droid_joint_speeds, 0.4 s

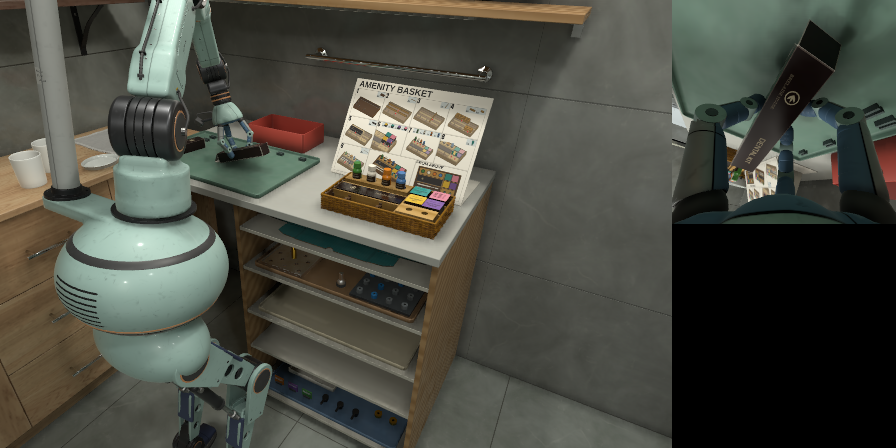R joints -29 36 96 -24 54 46, 435 181 881, -3 -32 -95, 100 -1 -3, 38, tips 0 -32 147, 19 16 144, -19 15 145. Torso joints 265. Base. Camera -613 -717 1390, 77 40 -50, 47 -88 2

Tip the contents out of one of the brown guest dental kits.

[-0.08, 0.10, -0.13, -0.22, 0.32, 0.18, 0.83, 0.000, 0.000, 0.000, 0.000, 0.000, 0.000, 0.000, 0.000, 0.000, 0.000, 0.000, 0.000, 0.000]
